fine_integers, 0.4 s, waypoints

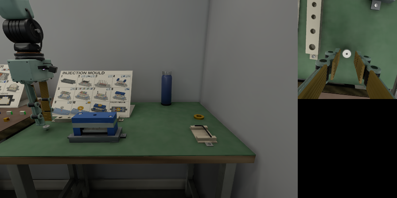R 678 -54 842, -1 -1 -100, -100 2 1, 38. Base. Camera 97 -494 1089, 96 -1 -28, -1 -100 -1
67802,-5398,84226,21950,-22283,-15,3766,0,0,0

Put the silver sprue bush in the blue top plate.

67915,-5490,81885,22035,-22369,25,3760,6,-2,0
